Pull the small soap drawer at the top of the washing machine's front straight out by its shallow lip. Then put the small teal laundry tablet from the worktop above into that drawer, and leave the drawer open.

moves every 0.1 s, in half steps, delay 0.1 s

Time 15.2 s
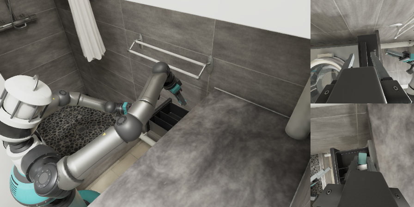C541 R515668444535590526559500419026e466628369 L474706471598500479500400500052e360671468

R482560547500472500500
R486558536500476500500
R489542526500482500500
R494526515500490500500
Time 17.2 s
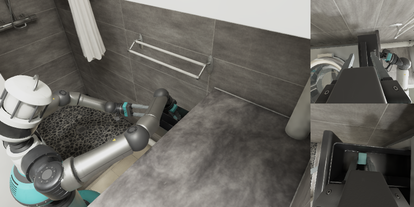C541 R511704454529590532574500433026e470645372 L474706471598500478500400500052e360671468

R499516502
R498510499
hold
hold
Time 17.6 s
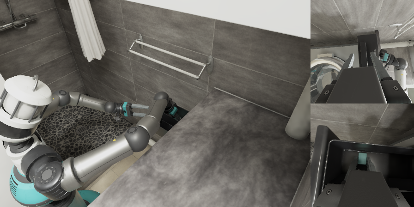C541 R511707454530589533574500433026e470646372 L474706471598500479500400500052e360671468

R500504500
R500502500497500501512
hold
R500500500
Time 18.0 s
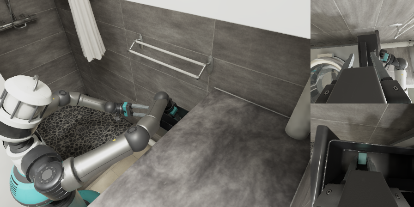C541 R511707454529590532574500433032e470646372 L474706471598500479500400500052e360671468

hold
hold
R500490500
R500476500
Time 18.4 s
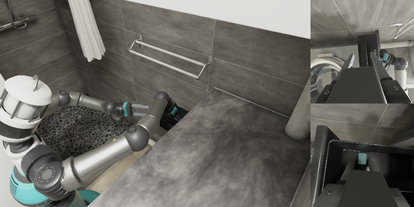C541 R511707454529590532574500433038e469646372 L474706471598500478500400500052e360671468

R500454500
R500434500
R500416500
R497402501
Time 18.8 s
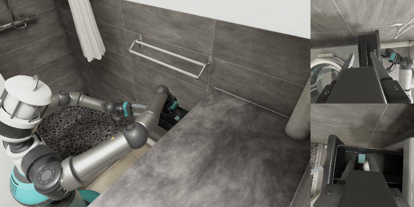C541 R511693454529590532574500433038e468640372 L474706471598500478500400500052e360671468

R494396499
R489398500
R487410499500502500500
R487424501
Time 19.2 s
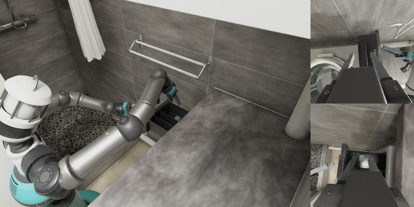C541 R509672454529590532574500433038e465631374 L474706471598500479500400500052e360671468

R491446500
R496468500
R498486499
hold
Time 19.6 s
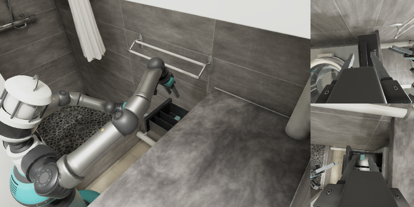C541 R507664454529590532574500433038e462628376 L474706471598500478500400500052e360671468

R500500500
hold
hold
hold
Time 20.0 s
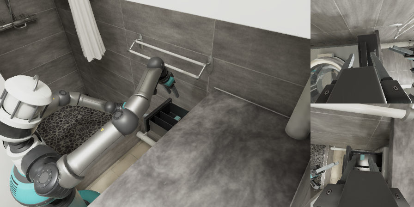C541 R507664454529590532574500432038e462627376 L474706471598500478500400501052e360671468

hold
hold
hold
hold
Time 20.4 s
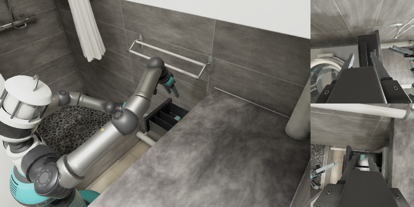C541 R507664454529590532574500432038e462627376 L474706471598500479500400500052e360671468

hold
hold
hold
hold
